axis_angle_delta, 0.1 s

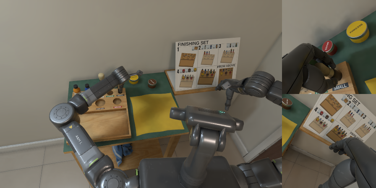R 423 -257 223, 0 0 -100, 100 0 0, 96, tips 15 -12 123, 21 106 124, 4 106 125, -13 107 122, -28 104 102. L 640 224 64, 0 0 -100, -96 -28 -1, 20, tips 14 -26 125, 25 -60 127, 6 -62 126, -10 -43 55, -22 -42 51. Base. Camera -89 177 842, 66 -7 -75, -6 -100 5

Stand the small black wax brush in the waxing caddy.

right position: 0.0 0.0 0.0; rotation: -0.80 -0.60 0.04 0.1
left position: 0.0 0.0 0.2; rotation: -0.32 0.89 -0.32 0.1; gripper: 2.3; thumb: 0.0 0.2 0.0; index: 0.0 -0.3 -0.1; middle: 0.0 -0.2 0.0; ring: 0.0 0.0 0.0; little: 0.1 0.1 0.0
base: 0.0 0.0 0.0
